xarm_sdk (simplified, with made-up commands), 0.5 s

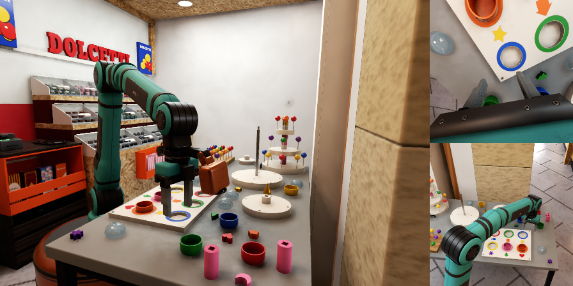R 755 -142 842, 0 0 -100, -6 100 0, 64. Camera 1222 -545 1101, -64 75 -15, 76 65 1
arm.set_servo_cartesian([754.6, -142.0, 842.1, 179.9, -0.3, -176.4])
arm.set_gripper_position(493)

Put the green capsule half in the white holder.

arm.set_servo_cartesian([852.8, -188.9, 835.5, 180.0, -0.1, -179.8])
